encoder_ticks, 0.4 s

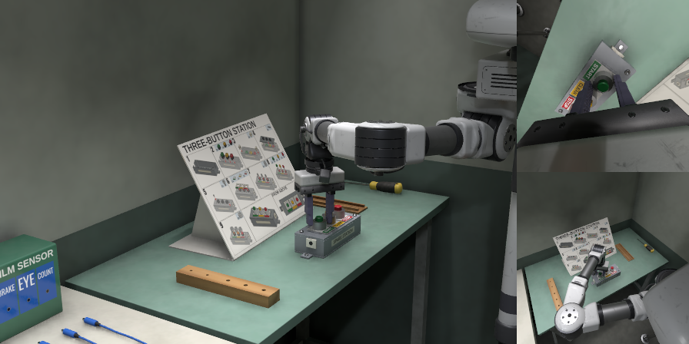R joints -81 96 94 129 87 83 171, 595 103 78, 0 0 -100, 63 77 -1, 39. Torso joints 628. Camera -208 1552 675, 54 -80 -28, -83 -56 -1
1131,3145,3121,3521,3042,2988,3993,39,628

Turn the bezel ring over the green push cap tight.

1131,3156,3109,3522,3030,2992,3911,39,628
